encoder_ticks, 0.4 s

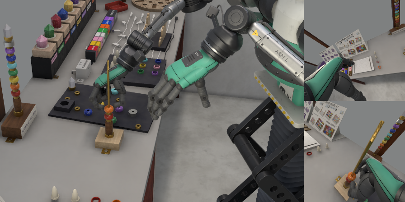R joints 59 56 -73 109 43 -50 71, 524 -138 915, 2 34 -94, 100 -6 1, 15, tips 17 26 107, 17 66 108, 7 45 63, -10 42 56, -22 42 51. L joints 88 74 -58 127 76 -89 49, 432 250 1174, 0 0 -100, -100 0 0, 96, tips 15 12 123, 21 -106 124, 4 -106 125, -13 -107 122, -28 -104 102. Torso joints 312. Base. Camera 712 1075 1751, -21 -81 -55, -97 23 4
2723,2686,1214,3283,2537,1484,2860,15,17,26,107,17,66,108,7,45,63,-10,42,56,-22,42,51,3050,2893,1387,3489,2913,1036,2611,96,15,12,123,21,-106,124,4,-106,125,-13,-107,122,-28,-104,102,312,0,0,2048

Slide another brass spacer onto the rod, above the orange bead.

2624,2772,1205,3356,2438,1551,2924,20,17,22,107,16,72,108,7,43,72,-10,39,63,-21,40,57,3049,2893,1387,3489,2913,1037,2610,96,15,12,123,21,-106,124,4,-106,125,-13,-107,122,-28,-104,102,312,0,0,2048
